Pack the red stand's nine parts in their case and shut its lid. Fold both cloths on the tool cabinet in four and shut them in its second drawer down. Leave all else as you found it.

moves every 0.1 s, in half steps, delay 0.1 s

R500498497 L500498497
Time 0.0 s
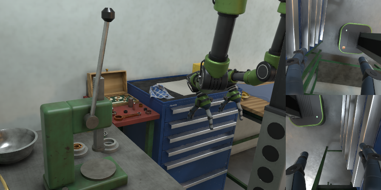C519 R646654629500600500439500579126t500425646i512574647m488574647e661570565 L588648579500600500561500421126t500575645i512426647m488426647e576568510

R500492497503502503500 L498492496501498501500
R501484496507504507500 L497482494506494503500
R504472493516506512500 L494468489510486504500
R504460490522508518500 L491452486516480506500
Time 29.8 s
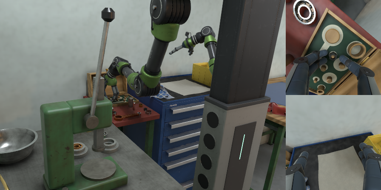C519 R569575695469564570591500541126t500425646i512574647m488574647e616593597 L459639631500600500413500549030t500524645i512477646m488477646e511590545

L528430490500504500500
L547444481500508500500
L568462473500514500500
L582476470499516499500
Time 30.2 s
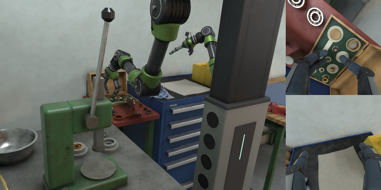C519 R569575695469564570591500541126t500425646i512574647m488574647e616593597 L462629630500600500414499551030t500524645i512477646m488477646e513591544

L592484468499518499500
L595488465499518499500
L595488465500518500500
L595490465500518500500
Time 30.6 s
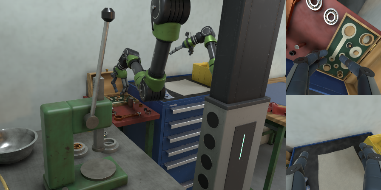C519 R570575695469564570591500541126t500425646i512574647m488574647e616593597 L476626626500600500419500558030t500524645i512477646m488477646e518594537

L596490467500518500500
L596492464499518499500
L595496462500518497500
L595500460500518497500
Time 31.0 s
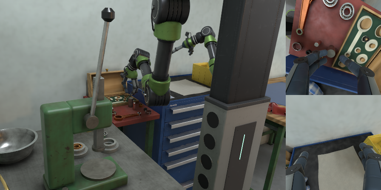C519 R570575695469564570591500541126t500425646i512574647m488574647e616593597 L491624620499600500425499566030t500524645i512477646m488477646e523596528

L593508458500516497500
L590516458500516500500
L575530463500514500500
L557542471500512500500
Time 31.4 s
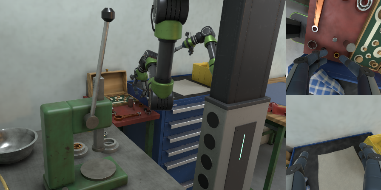C519 R570575695469564570591500541126t500425646i512574647m488574647e616593597 L506625614500600500432500573030t500524645i512477646m488477646e527597520

L535548480
L518548489
L507534495
hold
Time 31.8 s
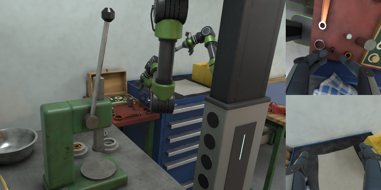C519 R570575695469564570591500541126t500425646i512574647m488574647e616593597 L513632610499600500435500576030t500524645i512477646m488477646e527598513

L500508497
L500502497
hold
hold
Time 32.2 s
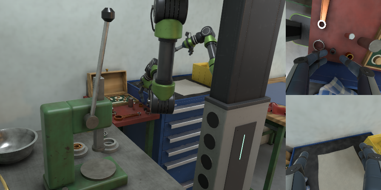C519 R570575695469564570591500541126t500425646i512574647m488574647e616593597 L513635610500600500435500576030t500524645i512477646m488477646e527598512

L501500493499494499500t500508500i500492500m500492500
L505500486499488499500
L508502477500480497500
L510502468500474497500
L511504464497468497500
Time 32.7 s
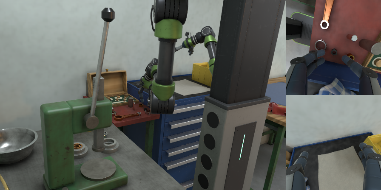C519 R570575695469564570591500541126t500425646i512574647m488574647e616593597 L514635609501600500432501573044t500531645i512470647m488470646e527598512

L513504463497466497500
L513504463497466497500
L511506464497466497500
L509512470497474497500
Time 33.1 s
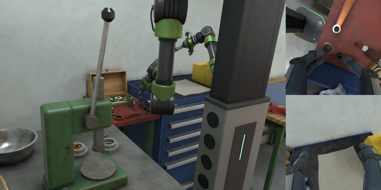C519 R570575695469564570591500541126t500425646i512574647m488574647e616593597 L516636603502600499420503560046t500532645i512469646m488469646e527598509

L506520476499480499500
L504528484
L503534491
L501532496
